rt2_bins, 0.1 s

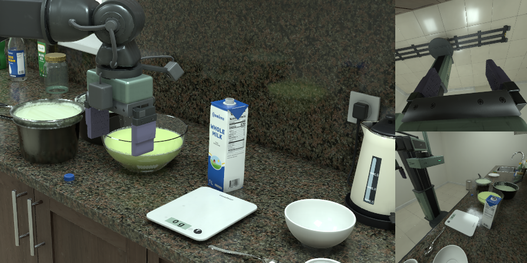R 336 -426 333, 0 0 -100, 0 -100 0, 94. Camera -286 -1144 689, 70 63 -34, 67 -74 3

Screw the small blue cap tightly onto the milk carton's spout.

0 128 128 128 128 128 128 109
